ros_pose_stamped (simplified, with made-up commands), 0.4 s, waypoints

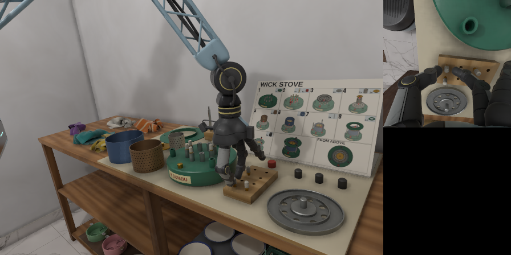R 702 -168 72, -1 0 -100, 94 34 -1, 22, tips 0 -23 175, 30 125 157, 0 21 178, -30 125 157. Camera 294 -673 419, 47 83 -28, 85 -52 -12
pose: {position: {x: 0.7016, y: -0.1678, z: 0.0724}, orientation: {x: -0.574, y: -0.819, z: 0.002, w: 0.003}}
gripper: {position: 0.0215}
thumb: {thumb_x: 0.0000, thumb_y: -0.0234, thumb_z: 0.1754}
index: {index_x: 0.0303, index_y: 0.1245, index_z: 0.1572}
middle: {middle_x: 0.0000, middle_y: 0.0214, middle_z: 0.1780}
ring: {ring_x: -0.0303, ring_y: 0.1245, ring_z: 0.1572}

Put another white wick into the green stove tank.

pose: {position: {x: 0.7012, y: -0.1675, z: 0.0665}, orientation: {x: -0.574, y: -0.819, z: 0.002, w: 0.002}}
gripper: {position: 0.0179}
thumb: {thumb_x: 0.0000, thumb_y: -0.0214, thumb_z: 0.1754}
index: {index_x: 0.0303, index_y: 0.1241, index_z: 0.1577}
middle: {middle_x: 0.0000, middle_y: 0.0184, middle_z: 0.1780}
ring: {ring_x: -0.0303, ring_y: 0.1241, ring_z: 0.1577}
